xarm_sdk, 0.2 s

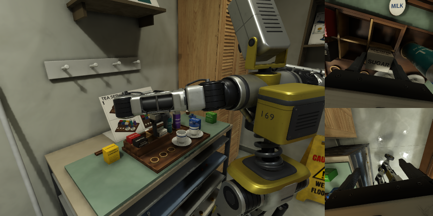R 289 -369 197, 0 0 -100, -81 -58 0, 110. L 388 299 84, 0 0 -100, 45 -89 0, 70. Base. Camera -416 545 501, 90 -30 -31, -32 -95 -4
right.set_servo_cartesian([288.7, -369.2, 196.8, 180.0, -0.2, -54.4])
right.set_gripper_position(848)
left.set_servo_cartesian([388.3, 299.3, 83.7, 179.9, -0.3, 26.7])
left.set_gripper_position(539)
base.move(0.0, 0.0, 0.0)

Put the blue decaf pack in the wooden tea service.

right.set_servo_cartesian([288.6, -369.4, 196.9, 180.0, -0.3, -54.4])
left.set_servo_cartesian([388.1, 298.3, 91.7, 179.9, -0.2, 26.6])
left.set_gripper_position(586)
